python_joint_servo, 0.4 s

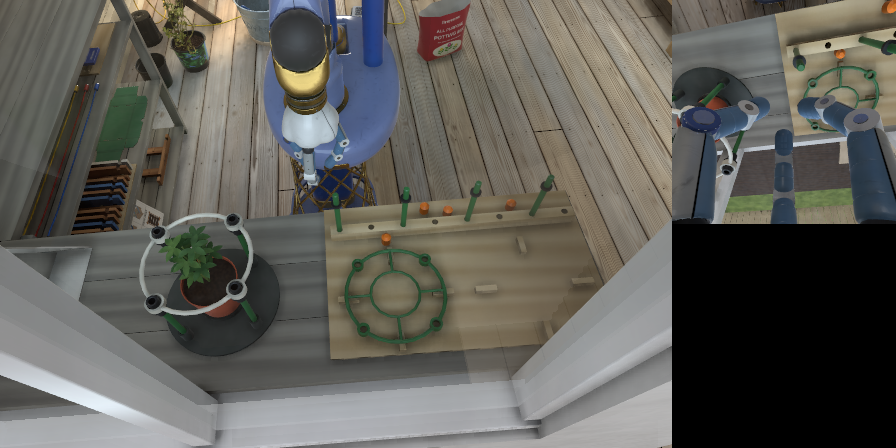R joints 8 0 10 114 -1 67 -49, 405 9 275, -1 -1 -100, 63 78 -2, 30, tips 0 -23 147, 19 12 146, -20 11 146. Torso joints 578. Base. Camera 920 60 887, -54 -3 -84, 5 100 -7
arm.servo_j([0.136, 0.003, 0.171, 1.987, -0.015, 1.162, -0.848])
arm.gripper.move(0.030)
arm.move_thumb(0.000, -0.023, 0.147)
arm.move_index(0.019, 0.012, 0.146)
arm.move_middle(-0.020, 0.011, 0.146)
torso.move(0.578)
base.move(0.000, 0.000, 0.000)

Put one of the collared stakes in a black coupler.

arm.servo_j([-0.018, 0.038, 0.310, 1.953, -0.015, 1.162, -0.556])
arm.move_index(0.020, 0.012, 0.146)
arm.move_middle(-0.020, 0.011, 0.147)
